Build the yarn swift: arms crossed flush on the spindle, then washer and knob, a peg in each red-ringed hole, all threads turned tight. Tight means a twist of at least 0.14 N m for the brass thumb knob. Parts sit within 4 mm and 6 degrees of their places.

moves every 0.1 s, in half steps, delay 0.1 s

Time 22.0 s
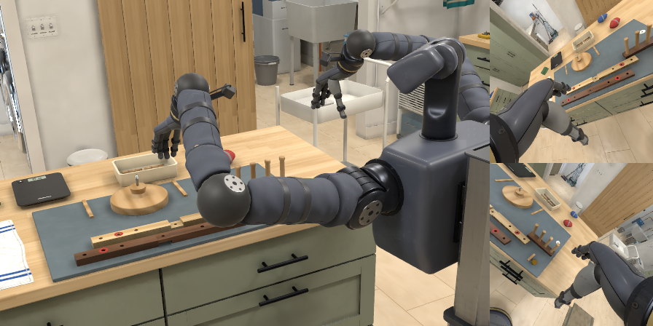C523 R549632664500600500445500583096t515488623i521606624m504606625r487607622l472604602e633602678 L454635591500600500555500417096t515512623i521394624m504394625r487393622l472396602e482618498

hold
B500500504
B500500515
B500500531
L499500496 B500500545
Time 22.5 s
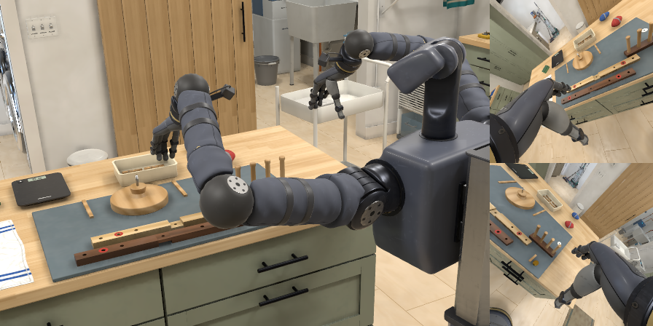C523 R546632662500600500442500582096t515488623i521606624m504606625r487607622l472604602e631602679 L454635587500600500558500418096t515512623i521394624m504394625r487393622l472396602e484618496

R496500496 B500500556
L499500496 B500500564
R500500497 L500500497 B500500569
R501498499 B500500570
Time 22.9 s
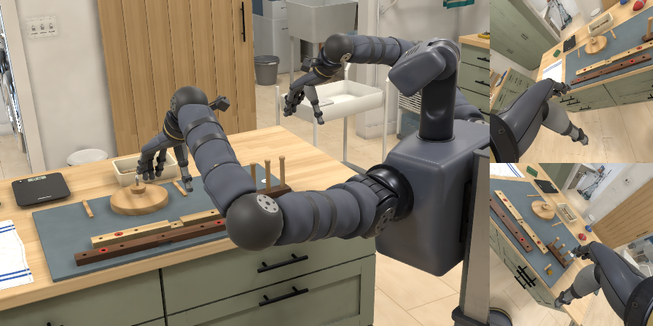C523 R528632650500600500429500570096t515488623i521606624m504606625r487607622l472604602e611602682 L451635559500600500571500430096t515512623i521394624m504394625r487393622l472396602e496618477

B500500567
B500500562
B500500553
B500500542
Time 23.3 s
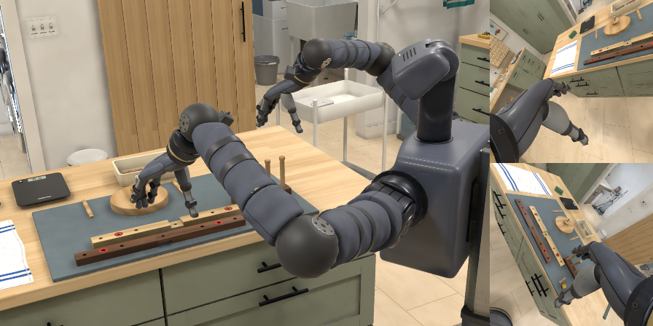C523 R512632632500600500416500554096t515488623i521606624m504606625r487607622l472604602e586602680 L454635528500600500584500446096t515512623i521394624m504394625r487393622l472396602e515618456

B500500528
R501500504 L501498504 B500500514
R503500506 L500498506 B505500503
B516500499
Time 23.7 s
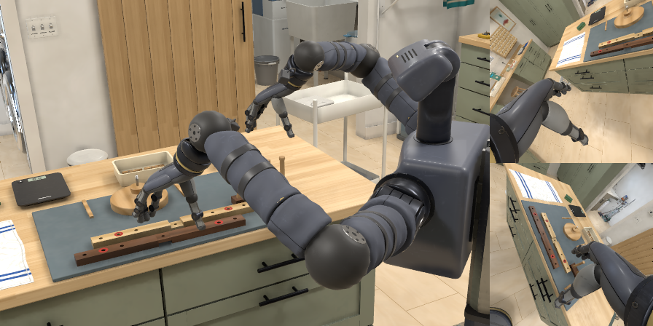C523 R507631625500600500412500548096t515488623i521606624m504606625r487607622l472604602e574602678 L457635517500600500588500452096t515512623i521394624m504394625r487393622l472396602e525618449

B529500499
B541500499
B551500500
B557500500
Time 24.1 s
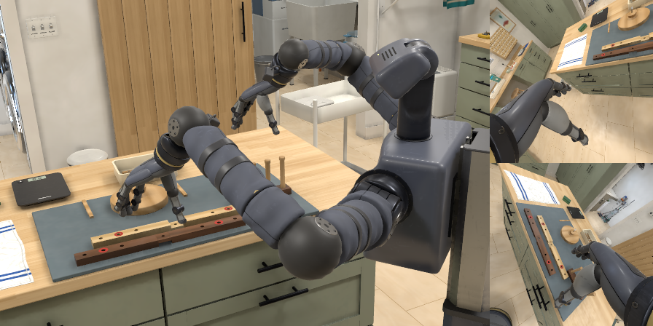C523 R492631634500600500412500548096t515488623i521606624m504606625r487607622l472604602e559602687 L442635526500600500588500452096t515512623i521394624m504394625r487393622l472396602e510618457

B559500500
B558500500
B553500500
B545500500
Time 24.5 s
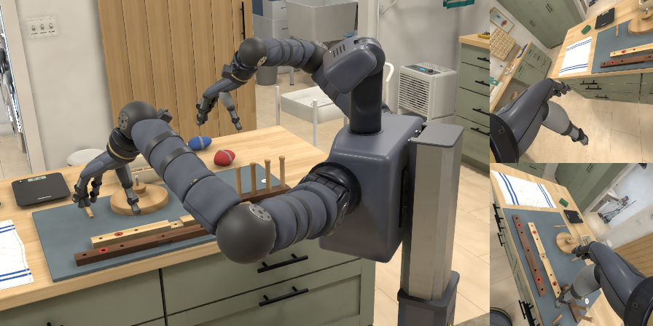C523 R471632646500600500412500548096t515488623i521606624m504606625r487607622l472604602e542602697 L421635538500600500588500452096t515512623i521394624m504394625r487393622l472396602e492618467

B535500500
B523500500
hold
B501500495
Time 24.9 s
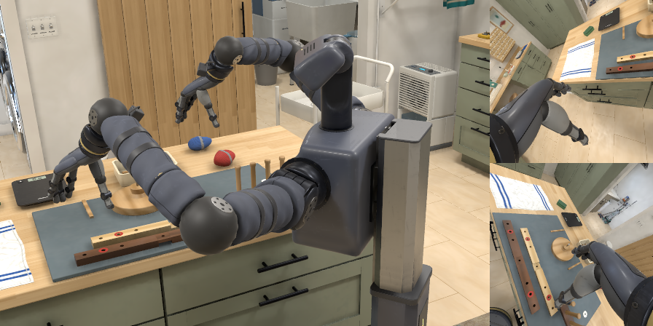C523 R459632653501600500412501548096t515488623i521606624m504606625r487607622l472604602e528602704 L408636544501600500588499452096t515512623i521394624m504394625r487393622l472396602e478618475

L510496496 B499500486
B499500474
R497504506 L496502507 B500500464
B500500455
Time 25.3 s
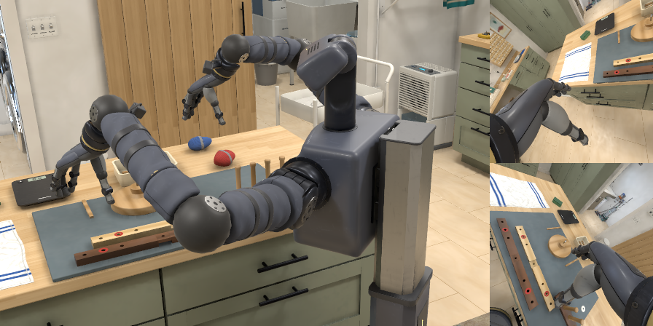C523 R465632658500600500416500554096t515488623i521606624m504606625r487607622l472604602e536602706 L407635554500600500584500446096t515512623i521394624m504394625r487393622l472396602e470618481

B500500448
R504498501 L504498501 B500500441
B500500434
B500500429
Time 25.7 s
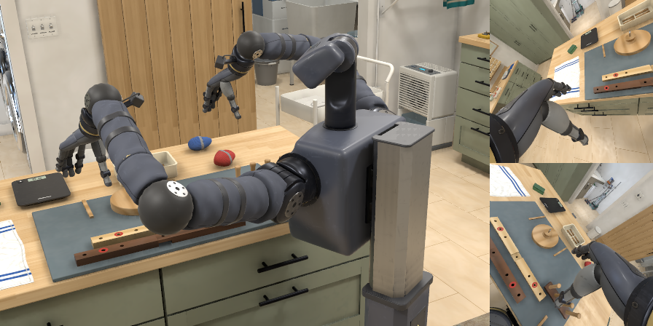C523 R477632672500600500425500566096t515488623i521606624m504606625r487607622l472604602e552603708 L404635578500600500575500434096t515512623i521394624m504394625r487393622l472396602e458617493

B500500426
R501500501 L500500503 B500500423
B500500422
B500500422
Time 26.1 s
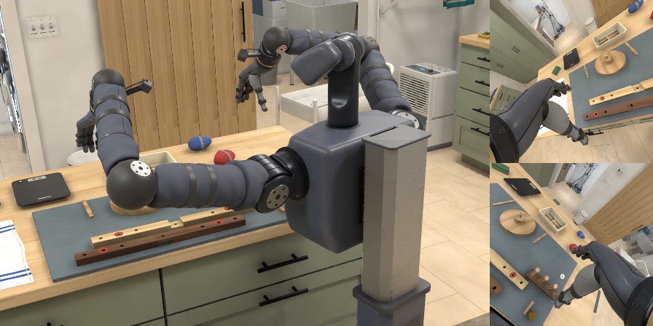C523 R499632688500600500443500582096t515488623i521606624m504606625r487607622l472604602e580603706 L406635614500600500557500418096t515512623i521394624m504394625r487393622l472396602e439617518

B500500425
B500500428
B500500432
B500500437
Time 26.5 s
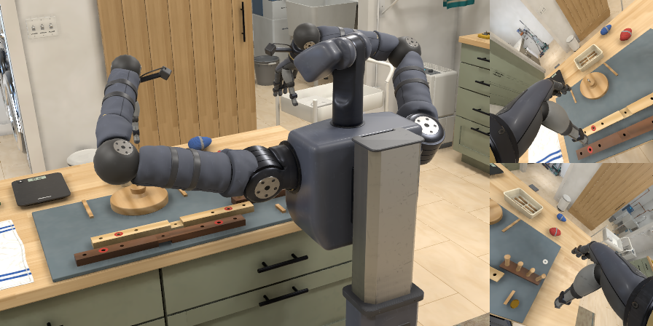C523 R524632699500600500463500593096t515488623i521606624m504606625r487607622l472604602e607603697 L417635647500600500537500407096t515512623i521394624m504394625r487393622l472396602e426617547

B500500445
B500500453
R499500499 L497500497 B500500461
L497500497 B500500470
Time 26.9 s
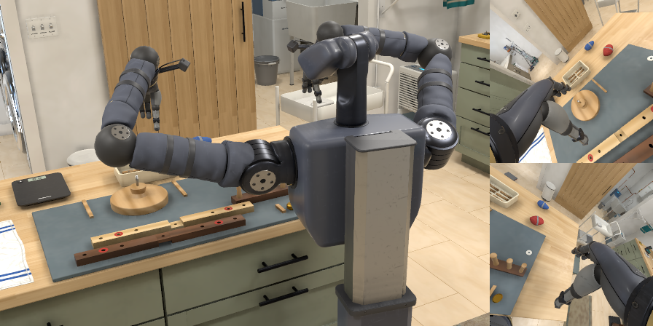C523 R543632702500600500479500598096t515488623i521606624m504606625r487607622l472604602e626603686 L429635669500600500521500402096t515512623i521394624m504394625r487393622l472396602e421617570

R497500500 B500500481
L499500499 B500500491
R496500499 L497500497
hold
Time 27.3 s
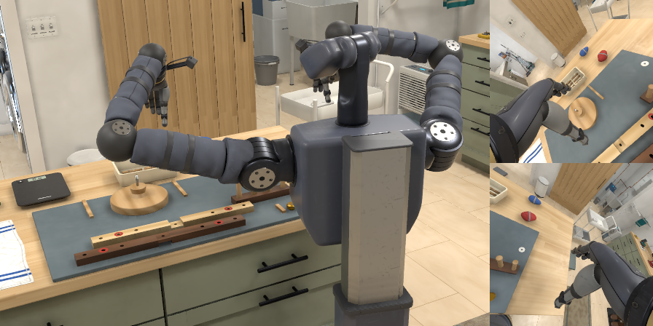C523 R549632703500600500484500599096t515488623i521606624m504606625r487607622l472604602e632603682 L433635676500600500516500401096t515512623i521394624m504394625r487393622l472396602e421617579

hold
hold
hold
L500498500
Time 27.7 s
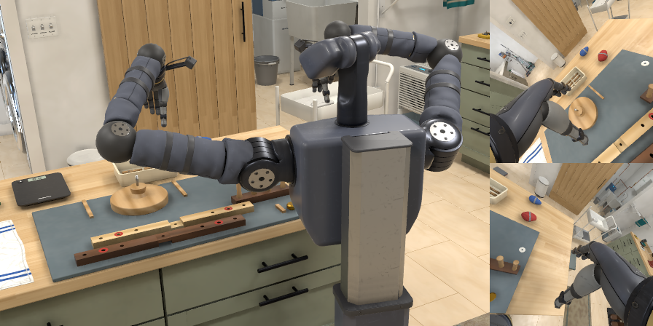C523 R549632703500600500484500599096t515488623i521606624m504606625r487607622l472604602e632603682 L433635675500600500516500401096t515512623i521394624m504394625r487393622l472396602e421618579

R500490500e500490500 L500490500e500490500
R500476500e500476500 L500476500e500476500
R501462499e500464500 L501462499e500462500
R501452499e499456499 L501452499e501454499
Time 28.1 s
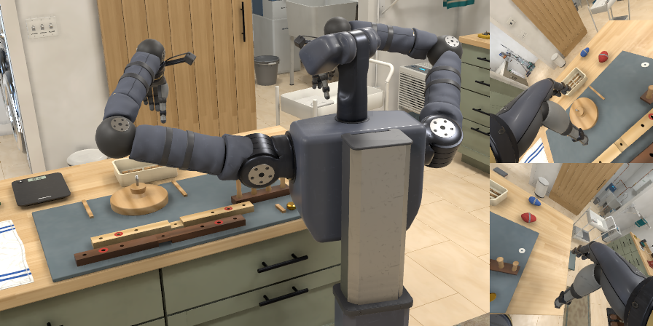C523 R548627703500600500484500599096t515488623i521606624m504606625r487607622l472604602e632598682 L433630675500600500516500401096t515512623i521394624m504394625r487393622l472396602e421612579

R501450499e499454499 L501450499e503450500
R500454500e499456499 L500454500e503454500
R499458501e500460500 L500458500e500460500
R500462500e500462500 L500462500e500462500
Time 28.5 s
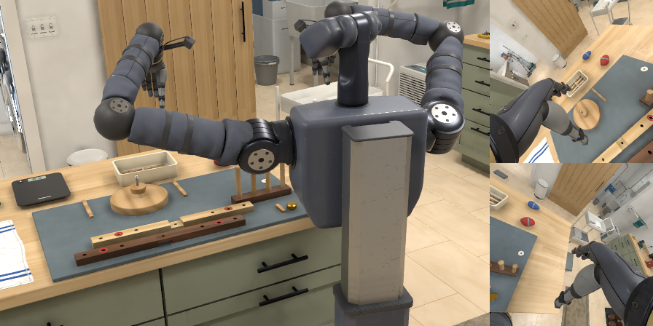C523 R549617703500600500484500599096t515488623i521606624m504606625r487607622l472604602e631590681 L433621675500600500516500401096t515512623i521394624m504394625r487393622l472396602e421604579

R500464500e500462500 L500462500e500462500
R500462500e500462500 L500460500e500462500
R500460500e500462500 L500462500e500462500
R501462499e501464501 L500464500e500464500
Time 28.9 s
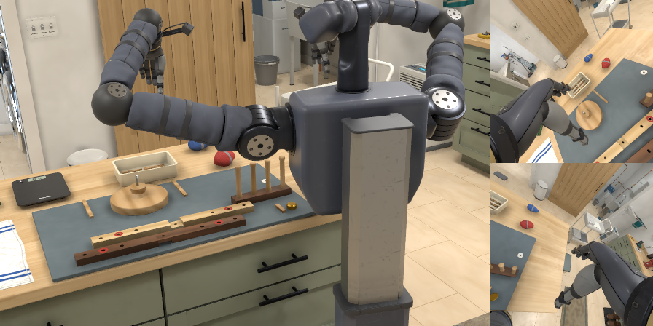C523 R548609703500600500484500599096t515488623i521606624m504606625r487607622l472604602e631581681 L433612675500600500516500401096t515512623i521394624m504394625r487393622l472396602e421596579

R501466499e501464501 L500464500e499466501
R500474500e503466503 L503472500e496472501
R501486501e503478503 L503486500
L500498500
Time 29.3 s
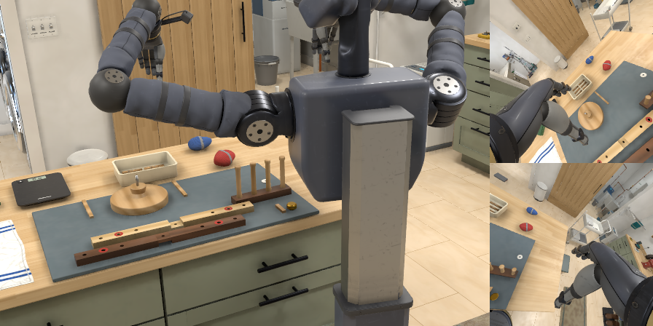C523 R549602703500600500484500599096t515488623i521606624m504606625r487607622l472604602e632572682 L433605675500600500516500401096t515512623i521394624m504394625r487393622l472396602e420588579

R500500500
hold
hold
L499516493t500499500i500501500m500502500r500502500l500501501
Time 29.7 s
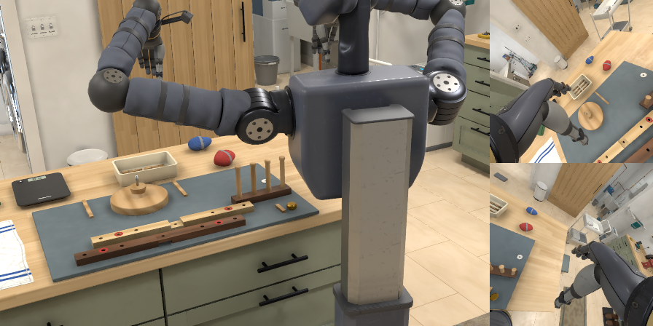C523 R549602703500600500484500599096t515488623i521606624m504606625r487607622l472604602e632573682 L433605675500600500516500401096t515512623i521394624m504394625r487393622l472396602e420588579

L499536487500498500500t500490501i500510501m500510500r500510500l500507504
L497540489t500489501i500513501m500512500r500512500l500508504
L499538493500498500500t500485501i500514501m500512500r500512500l500508504e497528491
L500538492t500487500i500512500m500512500r500512500l501509504e512480463
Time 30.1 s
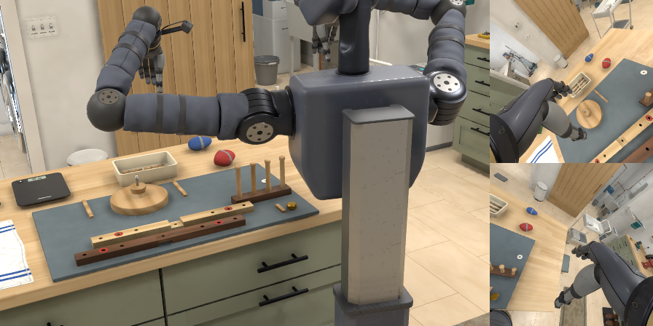C523 R548602703500600500484500599096t515488623i521606624m504606625r487607622l472604602e632572682 L432613673500600500517500402083t515502624i521406625m504404625r488403622l472403606e418599580

L500534486499496501500t500487500i500512500m500512500r500512500l501507503e515470455
L502538484t500488500i500511500m500512500r500512500l501510502
R501500499 L500562480500496500500t500495500i500505500m500506500r500506500l500512501
L496586476500496500500t500497500i500504500m500505500r500505500l500507500
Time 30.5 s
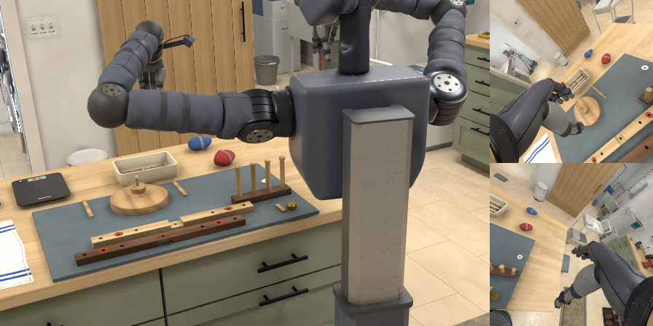C523 R549602703500600500484500599096t515488623i521606624m504606625r487607622l472604602e632572682 L432622671500600500520500402054t515487624i521420626m504418625r488418622l473413610e420595572

L493596473500496500500t500497500m500504500r500504500l499503500
L496596473500494500500i500503500m500501500r500503500l500501500
L497596472500494500500t501485498i500509499m500504499
L497596472500494500500t500497500i500503500m500502500
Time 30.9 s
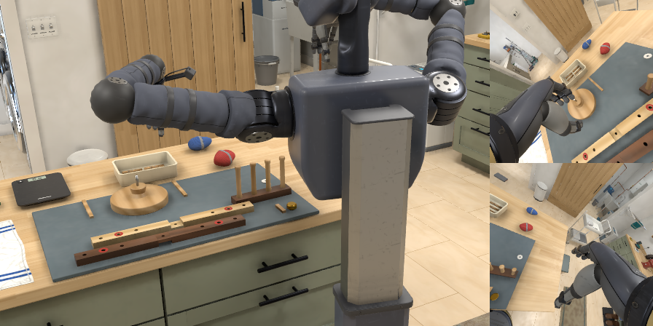C523 R548602703500600500484500599096t515488623i521606624m504606625r487607622l472604602e632573682 L431643665500600500524500403047t515484624i521423626m504421625r488422622l472419610e425589562

L496596473500494500500t500502500i500499500m500501500e507484499
L496596473500494500500
L496596473500494500500i500497500
L496596473500496500500
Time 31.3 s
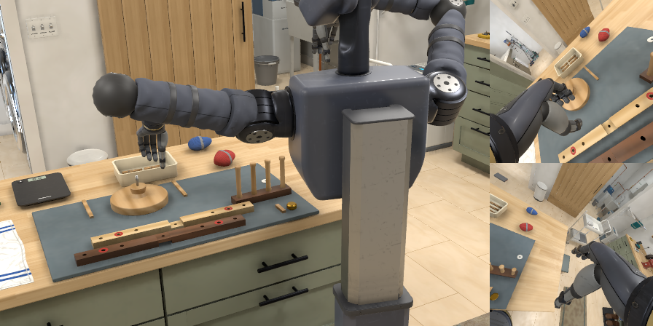C523 R549602703500600500484500599096t515488623i521606624m504606625r487607622l472604602e632573682 L430667658500600500529500404045t515483624i521423625m504423625r488422622l473420610e426587562

L497596472500496500500
L497594475501494501500
L496592476500494503500
L496588476499496501500
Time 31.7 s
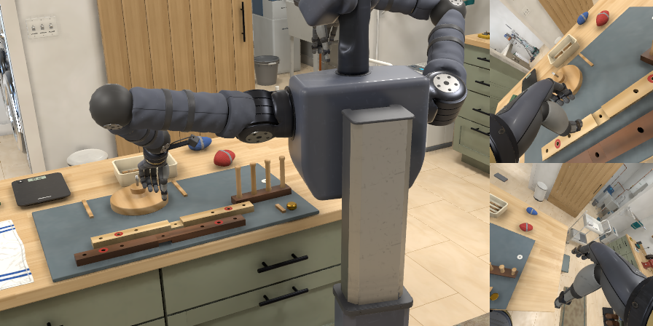C523 R549602703500600500484500599096t515488623i521606624m504606625r487607622l472604602e632573682 L430686653500600500532500405046t515484624i521423625m504423625r488422622l473420610e424592563

L497568480500496500500
L497544486
L499520493
L500506497
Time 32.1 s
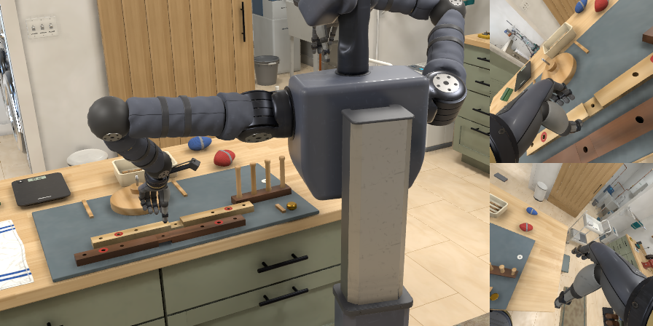C523 R548602703500600500484500599096t515488623i521606624m504606625r487607622l472604602e632573682 L429700649500600500534500406046t515484624i521423625m504423625r488422622l473420610e421600566

hold
hold
L500508500
L500518500499498501500
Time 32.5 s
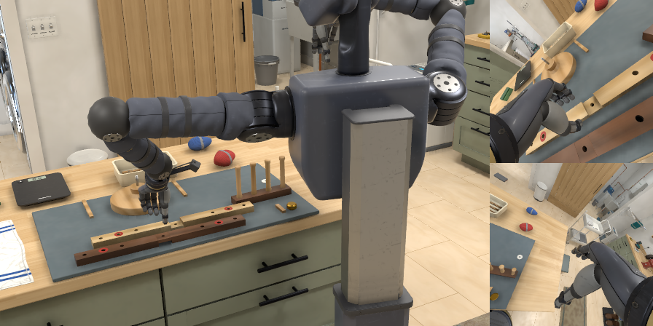C523 R549602703500600500484500599096t515488623i521606624m504606625r487607622l472604602e632573682 L429700649500600500534500406046t515484624i521423625m504423625r488422622l473420610e421600566

L501524501
L501526501500500500500
L500522500
L500514500t500496500i500504500m500504500r500504500l500503500
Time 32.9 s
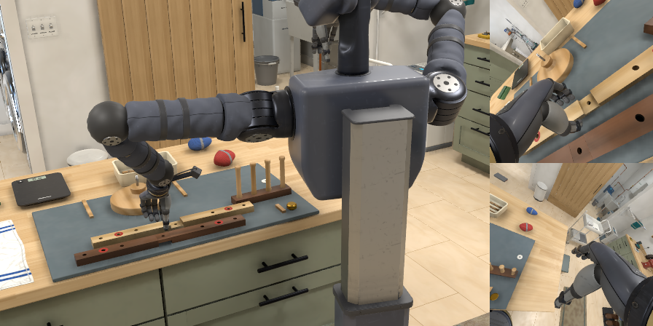C523 R548602703500600500484500599096t515488623i521606624m504606625r487607622l472604602e632573682 L429706649500600500535500406046t515484624i521423625m504423625r488422622l473420610e420604569

L501508499t500495500i500505500m500505500r500505500
L501506499t500495500i500505500m500505500r500505500l500503500
Lt500496500i500505500m500505500r500505500l500503500
Lt500496500i500505500m500505500r500505500l500504500
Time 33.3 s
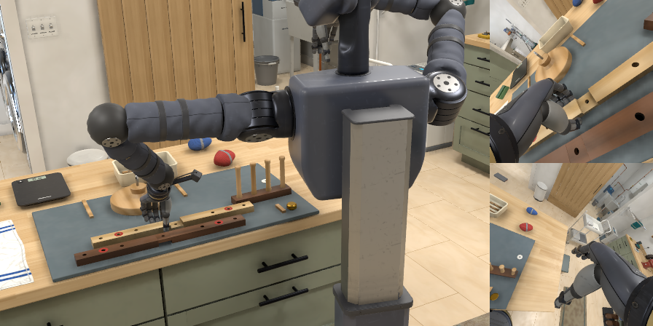C523 R549602703500600500484500599096t515488623i521606624m504606625r487607622l472604602e632573682 L429707649500600500534500406037t515479624i521428625m504428625r488427622l473423610e420604570

Li500505500m500505500r500505500
Lt500501500i500500499m500502500r500505500l500504500
L500496500t501486497i500507498m500503499r500505500l500507500
L500482497t502471491i499515496m500506497r500504499
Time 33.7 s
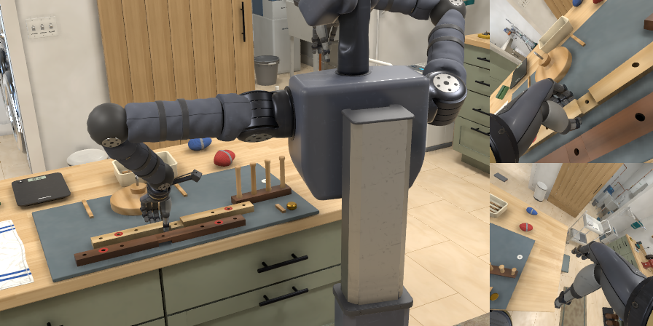C523 R548602703500600500484500599096t515488623i521606624m504606625r487607622l472604602e632573682 L429707649500600500535500406034t515480625i521430625m504431626r488432622l473428610e420604570

L501464496t504460484i499520494m500510496r500505498
L506438489500498500500t504462485r500506498
L510414479500496500500t503462485i500522493m501511496l500502500
L512400472500494500500t502463485r501505499e540434441
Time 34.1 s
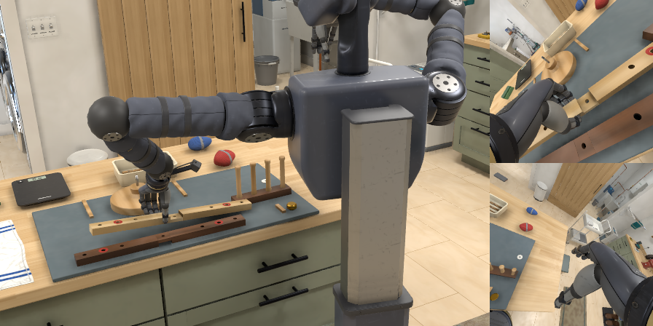C523 R548602703500600500484500599096t515488623i521606624m504606625r487607622l472604602e632573682 L430697647500600499536500407030t517476624i520430625m504432625r487433621l472433610e422599565

L513396470500492500500
L510398473501492499500
L506404480501488499500
L493424499500476500500
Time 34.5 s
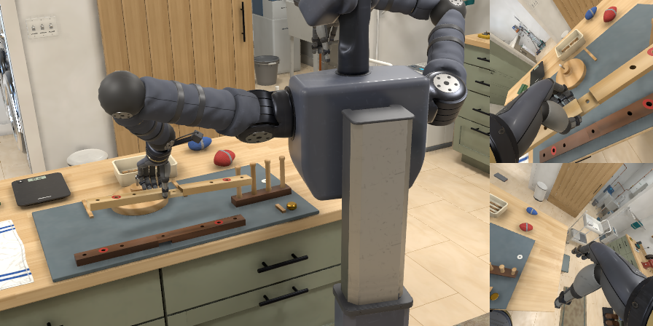C523 R549602703500600500484500599096t515488623i521606624m504606625r487607622l472604602e632573682 L432675641500600500541500409030t517476624i521431625m505432625r488433622l472435610e432583554

L480450517500466500500
L466480536501454499500
L456500552501446499500
L451512559503444500500
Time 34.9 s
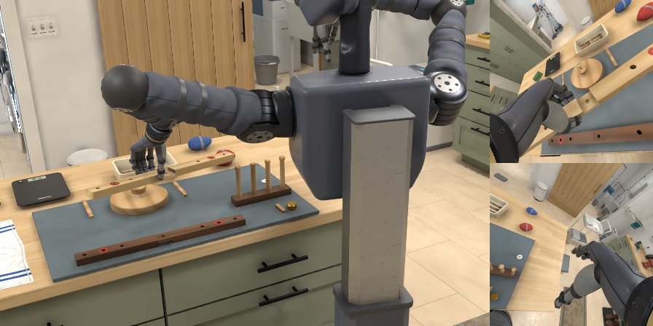C523 R549602703500600500484500599096t515488623i521606624m504606625r487607622l472604602e632573682 L427666646500600500566500425030t517476624i521431625m505432625r488433622l472435610e433580554

L450514560503442500500
L450510563501442501500
L451506567501442501500t501463485
L450500575503442500500
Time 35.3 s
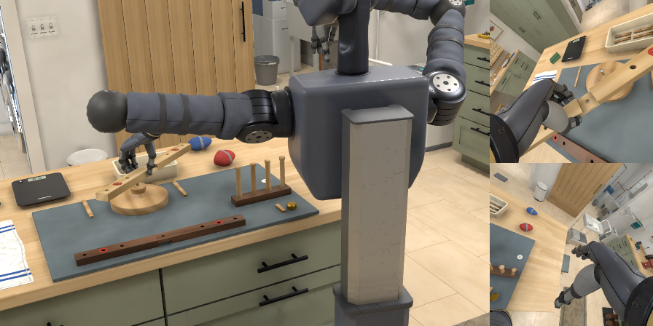C523 R548602703500600500484500599096t515488623i521606624m504606625r487607622l472604602e632573682 L414668661499600501594501466030t517476624i521431625m505432625r488433622l472435610e418602576

L450498580503442500500
L463512579503444500500
L481530572501444501500
L498542561501448501500
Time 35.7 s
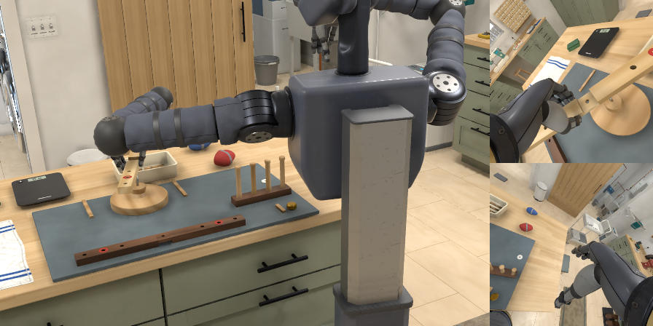C523 R548602703500600500484500599096t515488623i521606624m504606625r487607622l472604602e632573682 L406670676500600502600500504030t517476624i521431625m505432625r488433622l472435610e416619593

L509546550501456501500e522552585
L511536534501468501500e519534560
L507522521503478503500
L503512509
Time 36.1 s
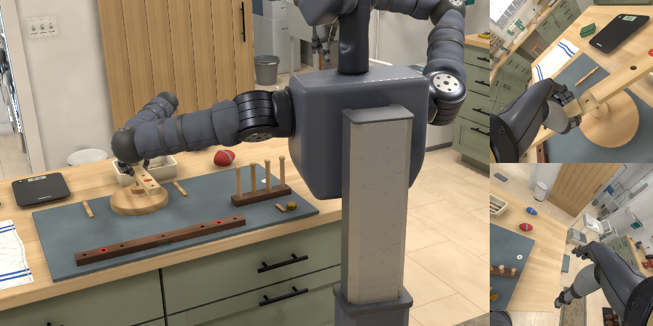C523 R549602703500600500484500599096t515488623i521606624m504606625r487607622l472604602e632573682 L408679686499600502594500534030t517476624i521431625m505432625r488433622l472435610e420632613

hold
Lt500463485
hold
hold
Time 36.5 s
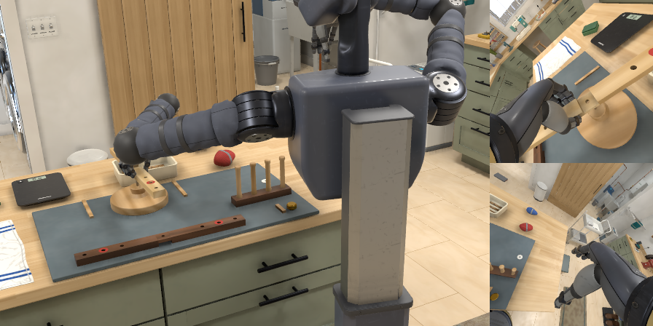C523 R548602703500600500484500599096t515488623i521606624m504606625r487607622l472604602e632573682 L408680687498600503593501536030t516476624i521431625m505432625r488433622l472435610e421634615

hold
L500496500
hold
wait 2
L503498500504500501500
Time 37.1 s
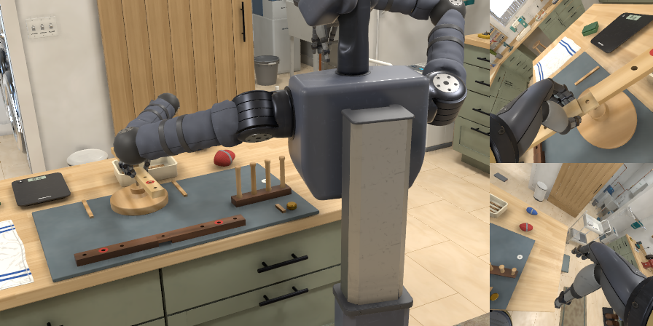C523 R548602703500600500484500599096t515488623i521606624m504606625r487607622l472604602e632573682 L408680687498600503593501536030t516476624i521431625m505432625r488433622l472435610e421634615

L504500499507500501500
L503502497507500504500
L503506497507502504500
L503512497
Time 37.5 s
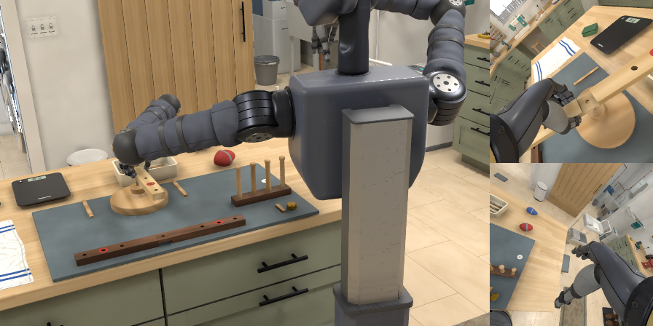C523 R548602703500600500484500599096t515488623i521606624m504606625r487607622l472604602e632573682 L408681687497600507593501536030t516476624i521431625m505432625r488433622l472435610e421634613

L501514499
L500512500
L500510500
hold
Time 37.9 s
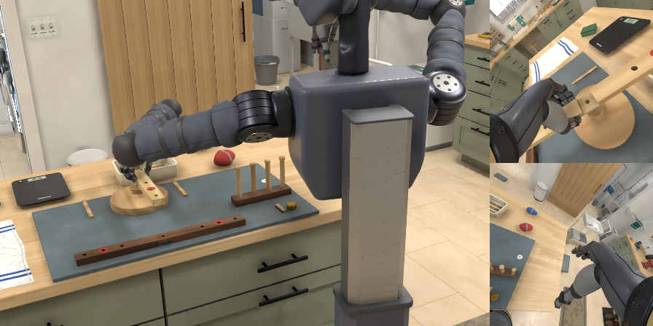C523 R548602703500600500484500599096t515488623i521606624m504606625r487607622l472604602e632573682 L408684687496600508594501535030t516476624i521431625m505432625r488433622l472435610e421635612

L501500499
hold
hold
L500506500
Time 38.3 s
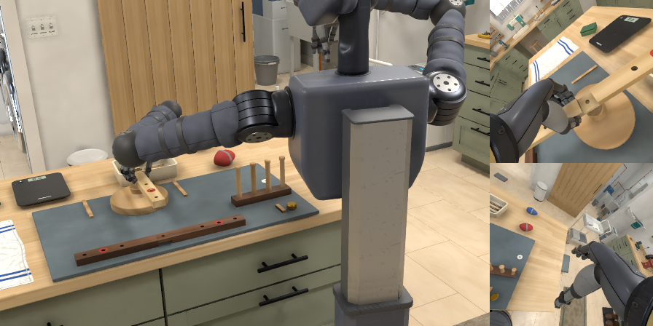C523 R548602703500600500484500599096t515488623i521606624m504606625r487607622l472604602e632573682 L408685687496600508594501535030t516476624i521431625m505432625r488433622l472435610e421635612

L500516500
L500522500
L500524500
L501520499
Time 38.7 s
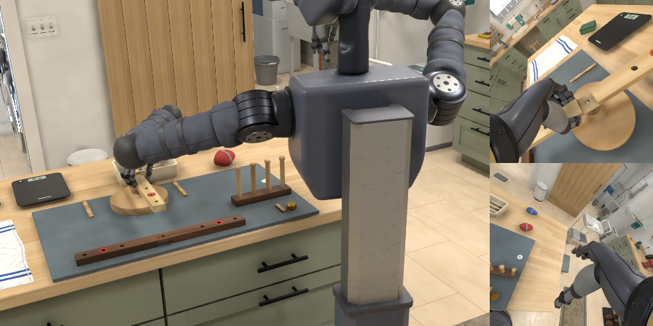C523 R548602703500600500484500599096t515488623i521606624m504606625r487607622l472604602e632573682 L408689687496600508594501535030t516476624i521431625m505432625r488433622l472435610e421636612

L503514500
L501508499
L501504499t500471490i499517495m500508498r500505499
Lt500490498i500506499m500503499r500502500
